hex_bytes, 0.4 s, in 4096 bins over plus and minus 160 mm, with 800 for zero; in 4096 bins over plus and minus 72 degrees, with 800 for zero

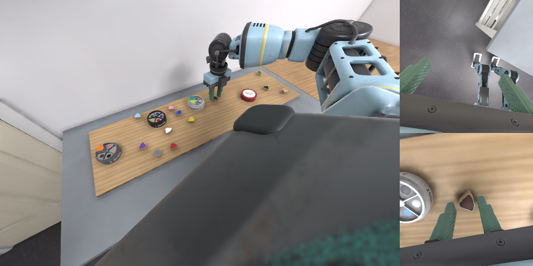R 73 410 510, 1 100 0, 81 -1 58, 35. L -386 254 -141, 1 100 0, 70 0 72, 110. Base. Head -46 54. Camera 1252, 0 81 58, 100 0 0

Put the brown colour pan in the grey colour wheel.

7FF7FE833806803800AE8800800800800800800000800800800800800
